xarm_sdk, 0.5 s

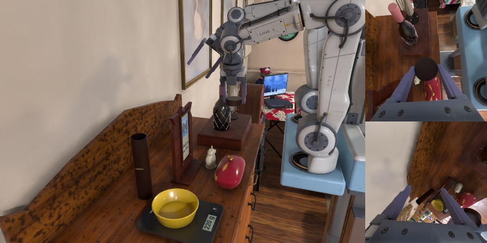R 720 0 358, 49 43 -75, -76 -21 -62, 80. L 562 67 263, 2 -42 -91, -100 -4 0, 59. Camera 388 981 554, 36 -85 -38, -93 -37 -4
right.set_servo_cartesian([719.6, 0.1, 357.9, -140.8, 13.0, -63.9])
right.set_gripper_position(848)
left.set_servo_cartesian([561.7, 66.8, 263.1, -179.7, -25.1, -88.0])
left.set_gripper_position(623)

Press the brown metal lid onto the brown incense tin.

left.set_servo_cartesian([601.1, 138.0, 352.3, -179.8, -25.1, -64.6])
left.set_gripper_position(516)
